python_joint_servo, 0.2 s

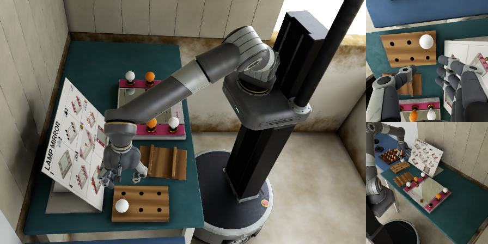R joints -44 48 -34 81 10 69 7, 652 240 980, 0 -1 -100, 93 -38 0, 49, tips 0 -37 176, 30 35 178, 0 35 178, -30 35 178. Torso joints 813. Base. Camera 745 837 1923, -29 -62 -73, -94 31 11
arm.servo_j([-0.765, 0.846, -0.591, 1.422, 0.167, 1.212, 0.125])
arm.gripper.move(0.049)
arm.move_thumb(0.000, -0.037, 0.176)
arm.move_index(0.030, 0.035, 0.178)
arm.move_middle(0.000, 0.035, 0.178)
arm.move_ring(-0.030, 0.035, 0.178)
torso.move(0.813)
base.move(0.000, 0.000, 0.000)

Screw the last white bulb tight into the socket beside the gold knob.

arm.servo_j([-0.733, 0.886, -0.496, 1.317, 0.101, 1.228, -0.085])
arm.move_thumb(0.000, -0.038, 0.176)
arm.move_ring(-0.030, 0.034, 0.178)
